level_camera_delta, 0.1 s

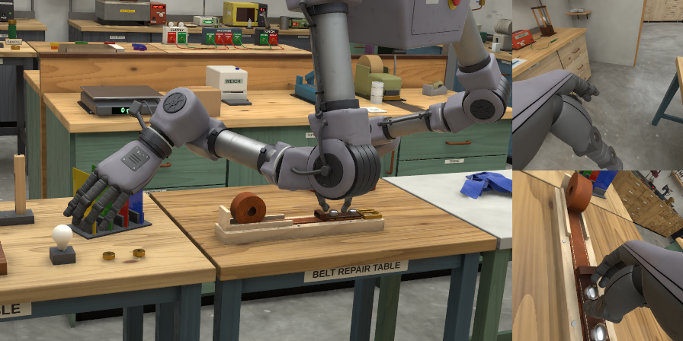R 240 618 1981, 1 100 1, -97 1 25, 30, tips 16 24 125, 22 70 126, 5 69 125, -11 40 66, -27 38 60. L -255 435 1324, -44 87 22, 45 0 90, 96, tips 15 12 123, 26 -105 124, 5 -106 125, -16 -106 122, -40 -102 103. Base. Camera 682, 1 26 97, 100 -6 0

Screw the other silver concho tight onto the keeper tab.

R500498501499448501501t500500500i500500500m500500500r500500500l500500499 L500500500 B500500500
